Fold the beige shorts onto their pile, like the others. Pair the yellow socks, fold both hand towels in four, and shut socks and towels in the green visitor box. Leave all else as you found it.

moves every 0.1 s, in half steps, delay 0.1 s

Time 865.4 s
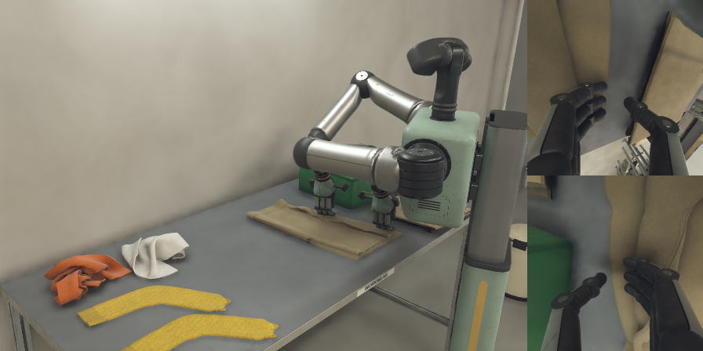C519 R567693706525594524455533417025t500478645i523520647m500521647r477520647e594577720 L616693676534588533556453568025t500522645i523480646m500479646r477480647e536608609

R509500508 L510500507
R509500508 L511500505
R509500508 L510500507
R509500508 L509500508
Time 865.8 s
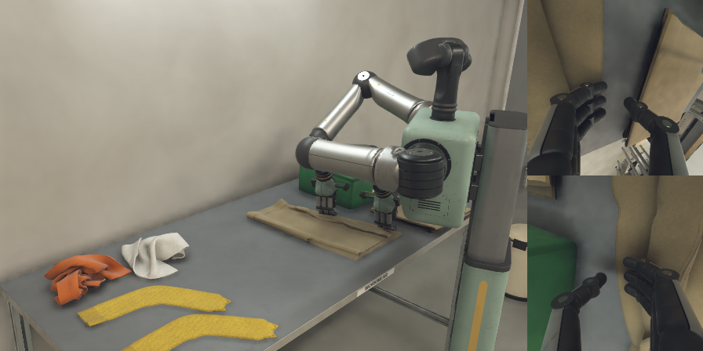C519 R569693709525594524455533417025t500478645i523520647m500521647r477521646e596577722 L618693678534588533556453568025t500522645i523480646m500479646r477480647e538609611

R509500508 L510500507
R510500507 L509500505
R510500507 L509500505
L506500503
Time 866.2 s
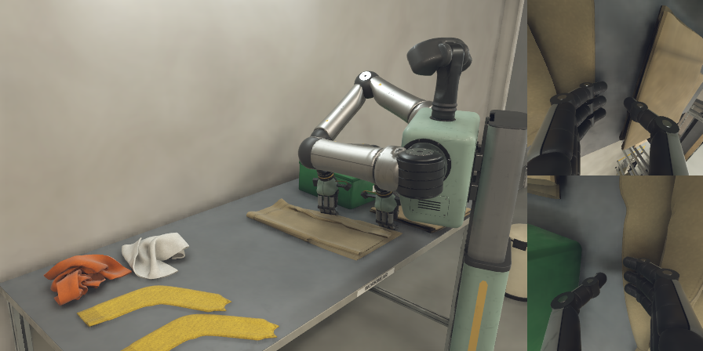C519 R570693711525594524455533417025t500478645i523520647m500521647r477521646e598577723 L620694680534588533556453568025t500522645i523480646m500479646r477480647e540609612

R503498500r500500501
hold
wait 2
R498494496 L498492496
R497488492 L494486492
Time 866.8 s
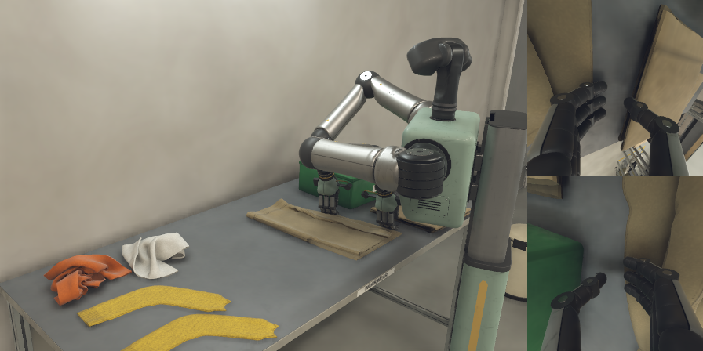C519 R571693711525594524455533417025t500478645i523520647m500521647r477520647e598577723 L620694680534588533556453568025t500522645i523480646m500479646r477480647e540609612

R491480486 L488480486
R487476482499500501500 L485478483499500501500
R485480478r500500499 L482478481
R485484478 L482484481
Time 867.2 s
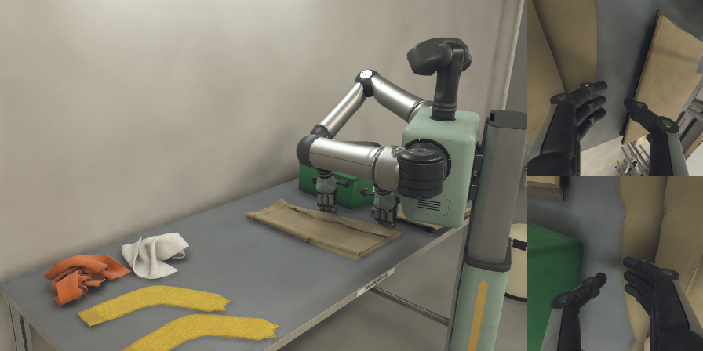C519 R568689708524594524455533417025t500478645i523520647m500521647r477521647e598575722 L617690678533588533556453568025t500522645i523480646m500479646r477480647e537606610

R482490475 L478492477
R478496471 L477496472
R478500465 L472500468
R476500461 L471500464
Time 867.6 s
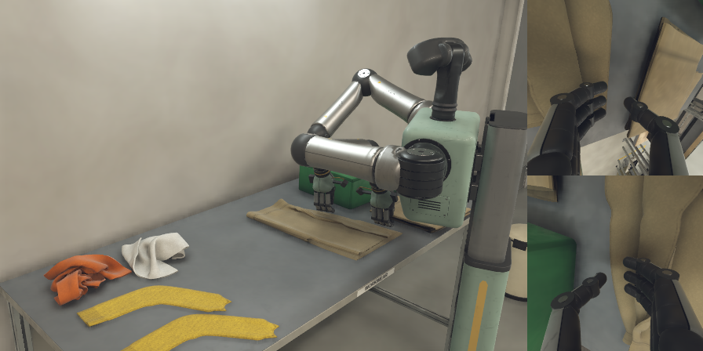C519 R564688703524594524455533417025t500478645i523520647m500521647r477521646e592575718 L613688673533588533556454568025t500522645i523480646m500479646r477480647e531605605

R475500463e467502474 L472500463
R476500464e468500473 L475502465
R481500471 L481502474
R487502479 L487502482
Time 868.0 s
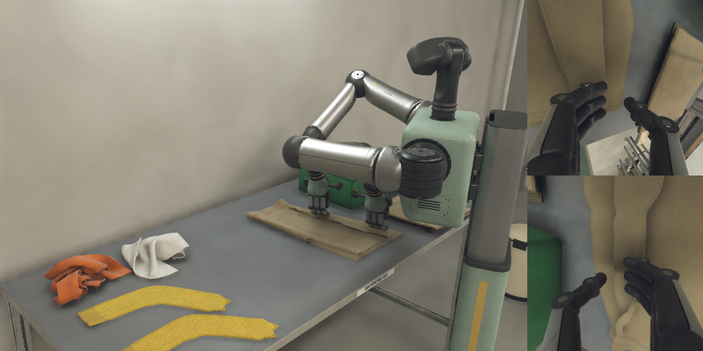C519 R559689695524594524455533417025t500478645i523520647m500521647r477521646e586575713 L606689665533588533556454568025t500522645i523480646m500479646r477480647e526605598

R494506489 L493504487
R498510493 L496508493
R498510496 L498508496
R498508496 L498506496
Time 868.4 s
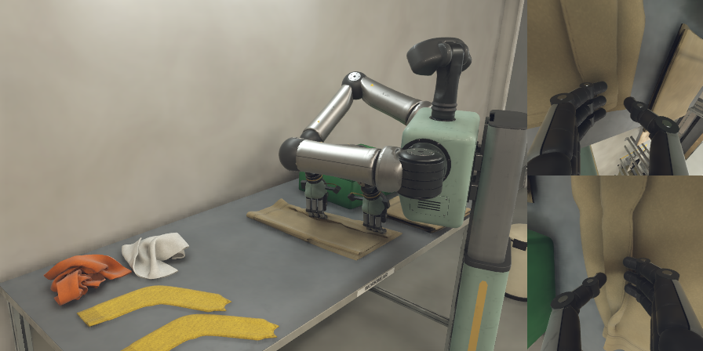C519 R557691693524594524455533417025t500478645i523520647m500520647r477521646e584577712 L605690664534588532556454568025t500522645i523480646m500479646r477480647e525606597

R500506497 L498504496
Ri500501500
Ri500503500
L501498499
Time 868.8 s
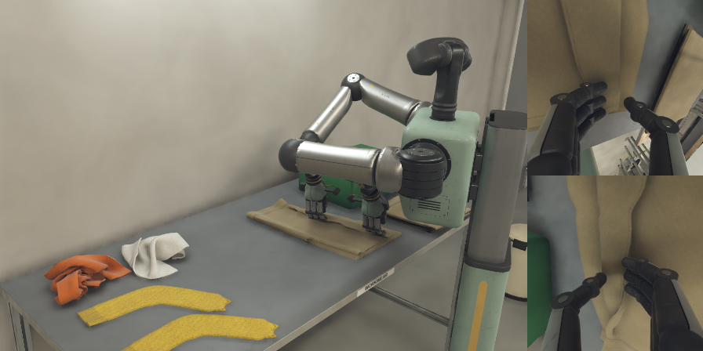C519 R557692693524594524455533417025t500478645i523518646m500520647r477521646e584578712 L605691663534588532556454568025t500522645i523480646m500479646r477480647e525606596

Ri500504501
Ri500504501
Ri500505501
L501500499
hold
R501500499 L501502499
R501502499i500504502
L501502499
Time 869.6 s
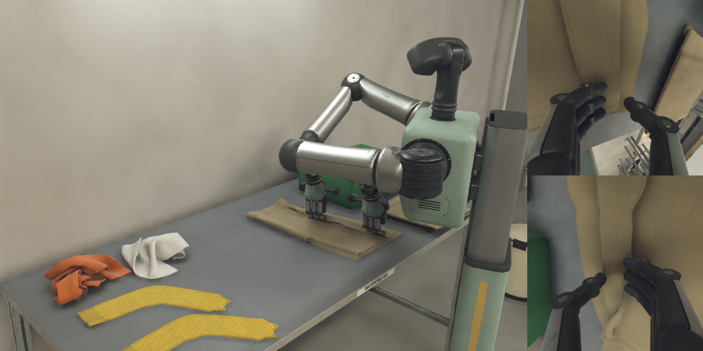C519 R557692693524594524455532417025t500478645i523520646m500520647r477521646e584578712 L605691664533588532556454568025t500522645i523480646m500479646r477480647e525606597

hold
Ri500505502 L504500498
L503500500
L501502499
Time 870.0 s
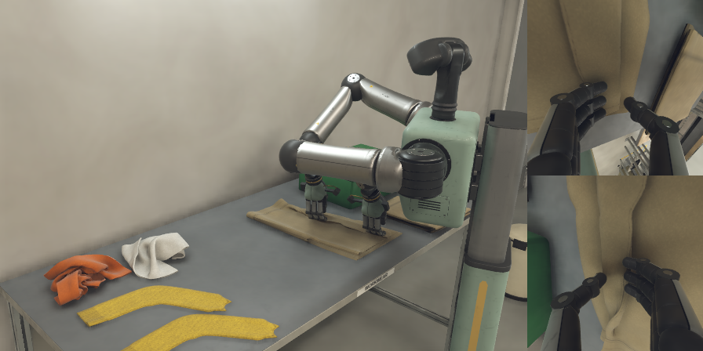C519 R557692693524594524455532417025t500478645i523520646m500520647r477521646e584578712 L605692664534588532556454568025t500522645i523480646m500479646r477480647e525607597

L501502499
Ri500501500
Ri500497499 L504500498
R501500499r500500501
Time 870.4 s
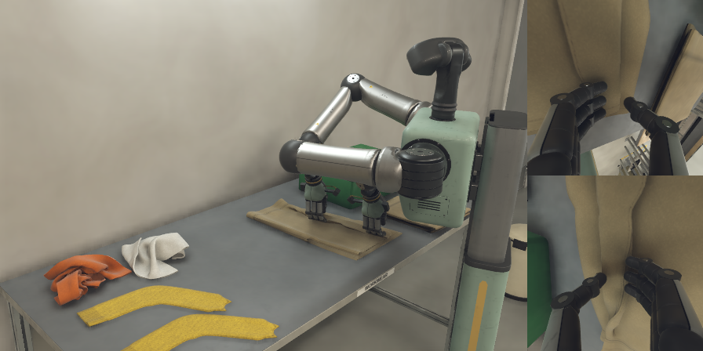C519 R557692693524594524455533417025t500478645i523524648m500520647r477520646e584578712 L605692664533588532556454568025t500522645i523480646m500479646r477480647e525607597

R501502499 L501502499
R503502500
R503502500 L501502499
hold
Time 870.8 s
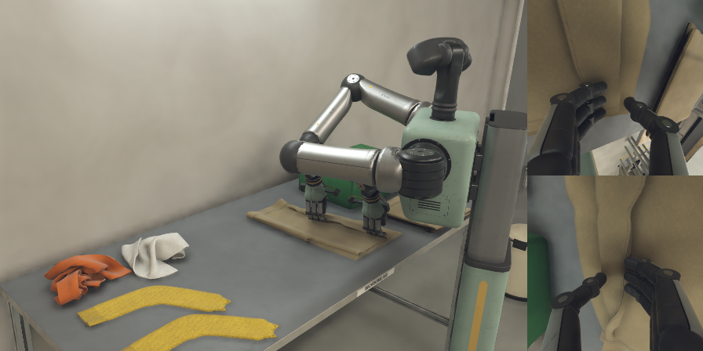C519 R557693693524594524455533417025t500478645i523521647m500520647r477520647e584578712 L605693664533588532556454568025t500522645i523480646m500479646r477480647e525608597

Rr500501500 L503502500
R501500499
hold
Rm500500499 Lm500500501
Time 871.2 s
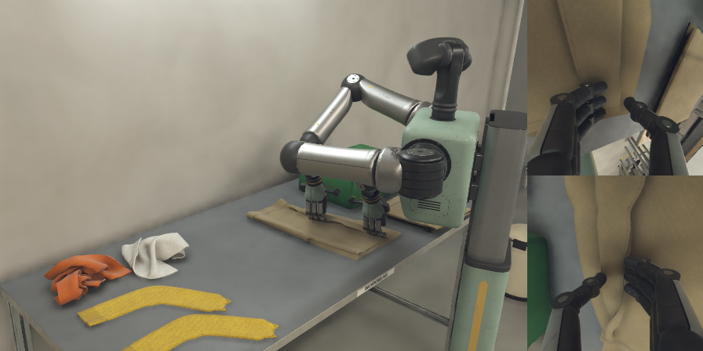C519 R557693693524594524455532417024t500478645i523521647m500520646r477520646e584578712 L605693664533589532556454568025t500522645i523480646m500479647r477480647e526608598

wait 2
R504500501 L503500500i500499500
R509500505m500500501 L507500504
R510498510r500502501 L510498507i500499501
R510498510 L512498508
R510498510 L510496507i500499501
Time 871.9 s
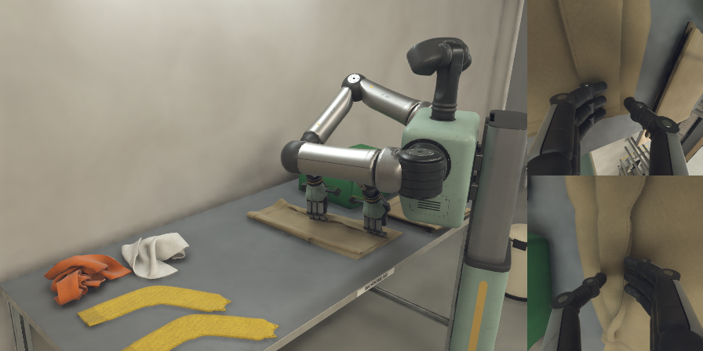C519 R558693695524594524455532417025t500478645i523521647m500520647r477521647e586578714 L607693665533589532556454568025t500522645i523479647m500479647r477480647e527608599

R509498508 L510496507
R509498508 L509498508m500501500
R510498510 L509498508
R510496510 L509496505m500500499
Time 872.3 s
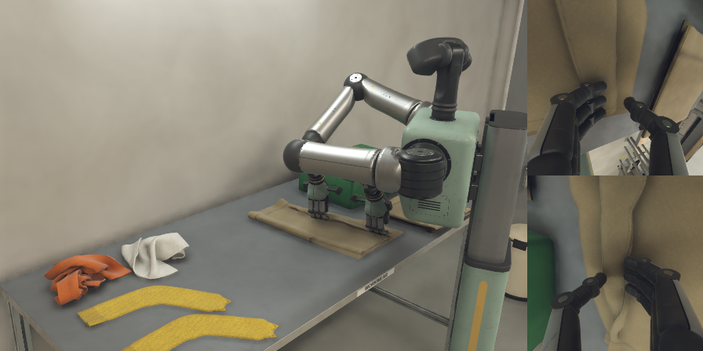C519 R560692697524594524455532417024t500478645i523521647m500520647r477522647e588578715 L608693668533589532556454568025t500522645i523479647m500480647r477480647e529608601

R510496510r500499500 L509496505
R510498510 L510498507
R510496510 L509500508i500500499
R509496508 L509500508
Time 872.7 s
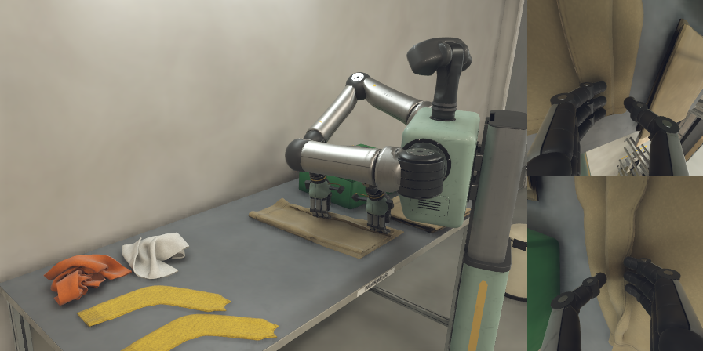C519 R562692700524594524455532417024t500478645i523521647m500520647r477521647e590577717 L610692669533589532556454568025t500522645i523479647m500480646r477480647e530608603

R509498508r500499499 L510498507m500500501
R509498508 L510496507
R510498510 L509496505
R510498510 L509498505
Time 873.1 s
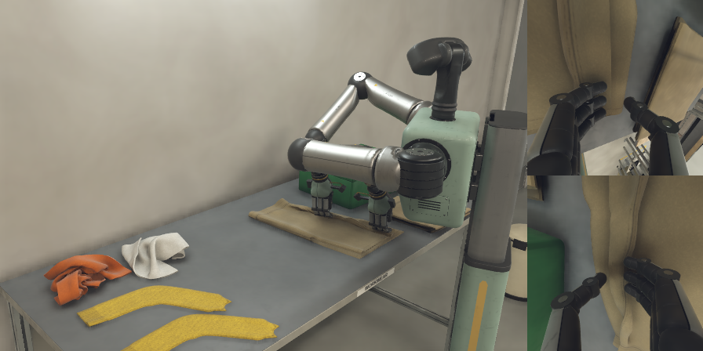C519 R564692702524594524455532417024t500478645i523521647m500520647r477520646e592577719 L612692672533589532556454568025t500522645i523479646m500479647r477480647e532608605

R509498508 L510498507
R509498508 L512498508
R512500508 L512500508
R512500508 L510500510
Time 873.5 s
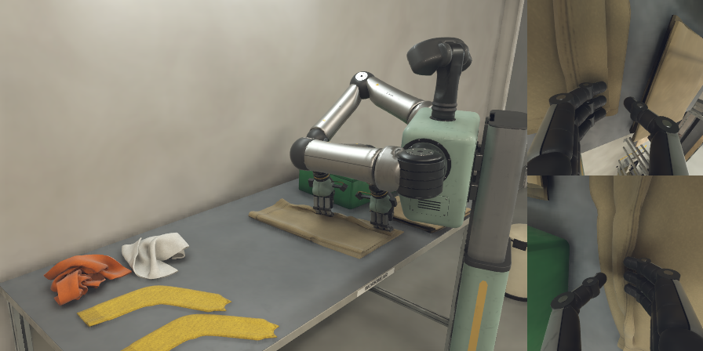C519 R565692704524594524455532417024t500478645i523521647m500520647r477520646e594577721 L614692673533589532556454568025t500522645i523479646m500479647r477480647e534608607

R510500510 L510500510
R510500510 L510500507
R510498510 L510500507
R509496508r500500501 L510500507
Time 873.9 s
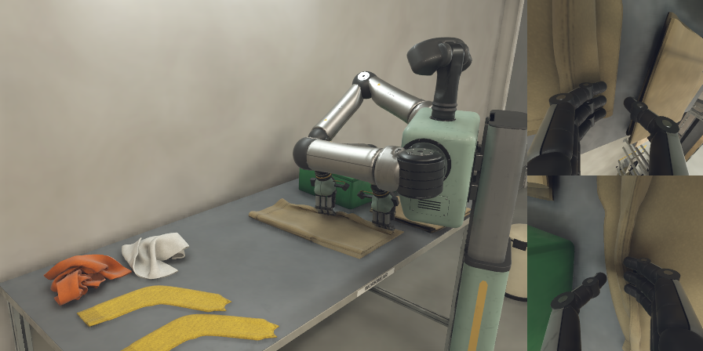C519 R568692707524594524455532417024t500478645i523521647m500520647r477520646e597577722 L616693676533589532556454568025t500522645i523479646m500480647r477480647e536608609

R509496508 L512500508
R510498510 L512500508
R510500510 L509500508
R509500505 L509500505
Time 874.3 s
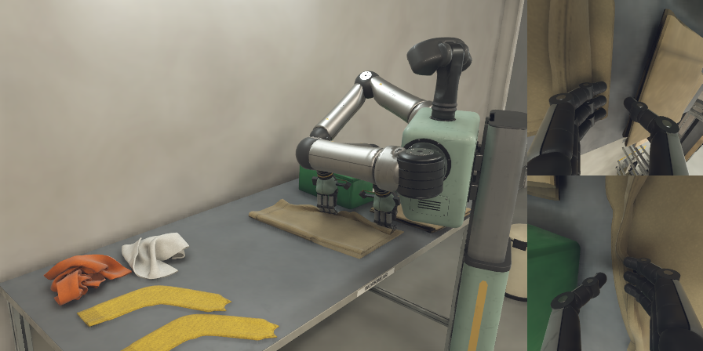C519 R569692709524594524455533417024t500478645i523521647m500520647r477520647e599577724 L618693678533589532556454568025t500522645i523479646m500480647r477480647e538609611

R504498501
R501498499
hold
hold
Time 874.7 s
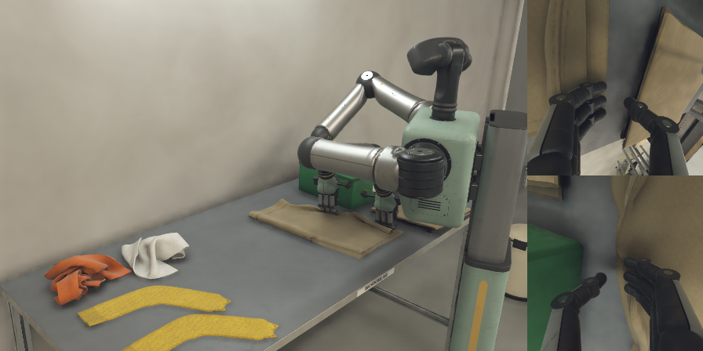C519 R570692710524594524455532417024t500478645i523521647m500520647r477520647e599577724 L619693679533589532556454568025t500522645i523479646m500480647r477480647e539609611

R501494496499496501500t500498500i500501499m500502499r500501499 L500494497
R500486494496494502500 L498488496
R497478492496492502500t500497500i500502500m500503500r500503500 L497480494
R497470489493490502500 L496474493
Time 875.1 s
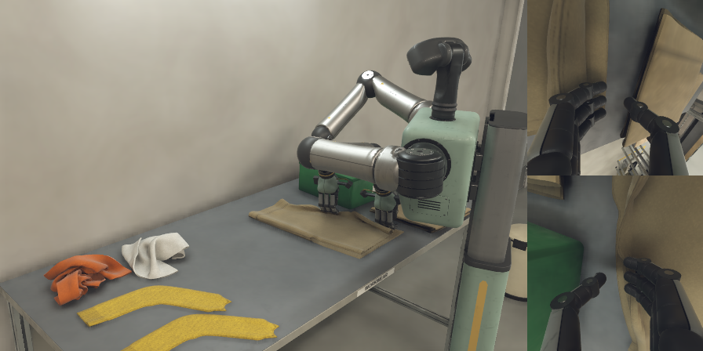C519 R570690710523595523457531415027t500477645i523521646m500521646r477521646e601576725 L618692679533588532556454568025t500522645i523479646m500480647r477480647e538608611

R497464486492490503500t500497500i500503500m500502500r500503500 L494474495501500501500
R495462485493490504500t500498500i500502500m500502500r500502500 L493478493
R497464486494488503500t500498500i500503500m500503500r500503500 L493482490
R497466486493486502500t500498500m500502500r500502500 L490486488
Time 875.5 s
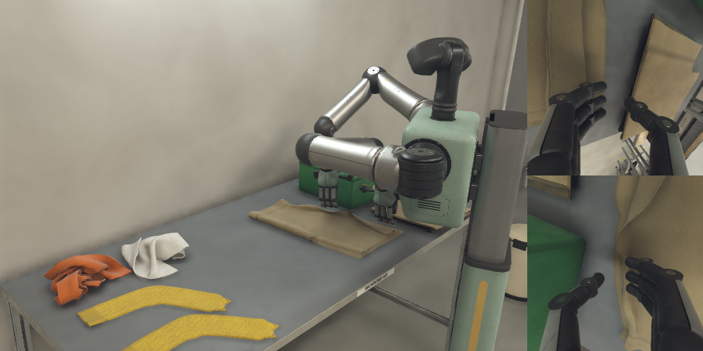C519 R569683707519596519464525410032t500474645i523524646m500524646r477524647e606572726 L617687678533588533557454568025t500522645i523479646m500480647r477480647e536605610

R494466486493482502500t500496500i500504500m500504500r500504500 L487490485
R497466486493478502500t500498500i500502500m500502500r500502500 L487490482
R500466486493474502500t500495500i500505500m500504500r500504500e518476498 L484490482
R499464483493470502500t500498500i500502500m500501500r500501500 L484490479
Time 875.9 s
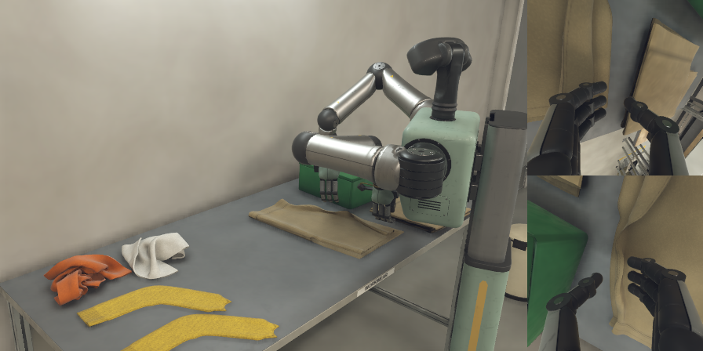C519 R568676705515597517477520405038t500472645i523527646m500527647r477527647e611567726 L614684675533588533557453568025t500522645i523479646m500480647r477480647e533603607

R499464483493468502500t500495500i500504500m500504500r500504500 L485492481
R498462484493468502500t500498500i500501500m500502500r500502500 L485494483
R498462484493468502500t500496500i500504500m500505500r500505500 L488496489
R499462483493466502500t500499500i500501500m500502500r500502500 L494496492
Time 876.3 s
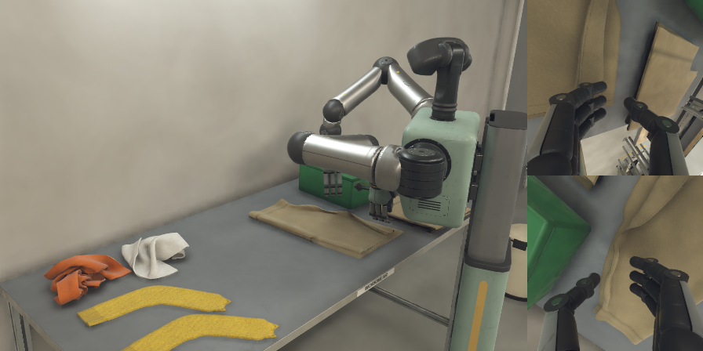C519 R567669702510598514500514401044t500468645i523530646m500530647r477530647e616563726 L611683671533588533556453568025t500522645i523479646m500480647r477480647e530603603

R499462483493464502500t500496500i500505500m500504500r500504500
R499462483492464503500t500498500i500502500m500501500r500501500
R499462483492464503500t500495500i500505500m500504500r500504500 L500498497
R499464483493466502500t500498500i500501500m500501500r500501500e521484498
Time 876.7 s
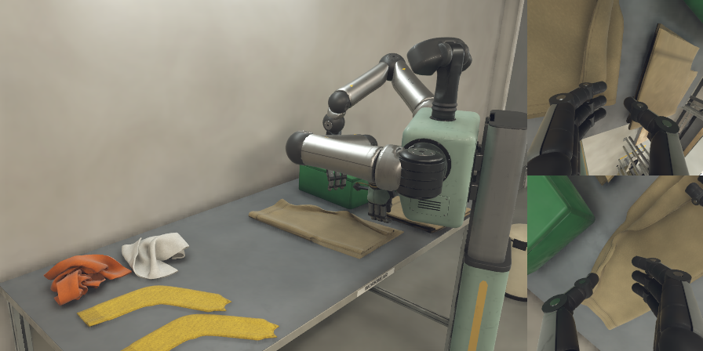C519 R567661698505599511526509404050t500466645i523533646m500533647r477533647e622561727 L610683671533588533557453568025t500522645i523479646m500480647r477480647e530602603

R499468483493466502500t500495500i500504500m500505500r500505500e518484495
R498470484493468502500t500498500i500501500m500502500r500502500
R500472489493470502500t500495500i500504500m500505500r500505500
R501476490493470502500t500499500i500501500m500501500r500501500
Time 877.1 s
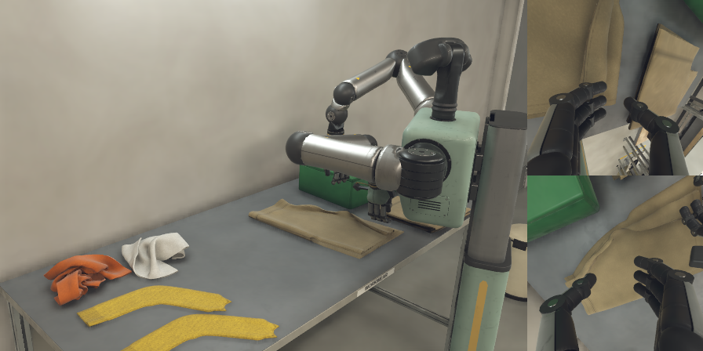C519 R567654696502600506549504413057t500462645i523536646m500536647r477536647e626558727 L610683671533588533557454568025t500522645i523479646m500480647r477480647e530602603

R501480490493472502500t500495500i500505500m500504500r500504500
R500482492496476502500t500498500i500502500m500501500r500501500
R498486493496480502500t500495500i500505500m500505500r500505500
R501492493496482502500t500493500i500507500m500507500r500507500
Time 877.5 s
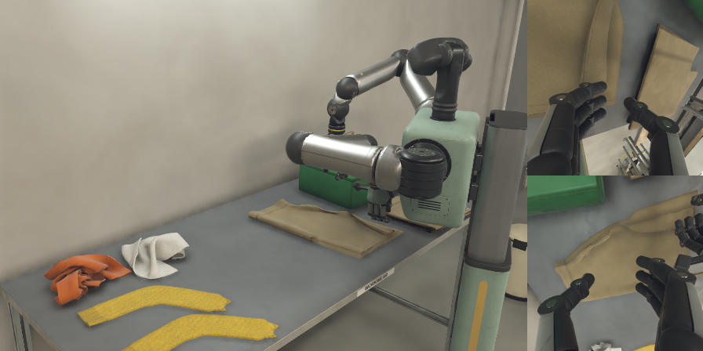C519 R567650694500600502566501425062t500459645i523539646m500539647r477539647e629558727 L610683671533588533557454568025t500522645i523479646m500480647r477480647e530602603

R501496496t500490500i500510500m500510500r500510500
R501498499500496500500t500488500i500511500m500511500r500511500
Rt500491500
Rm500505500r500505500
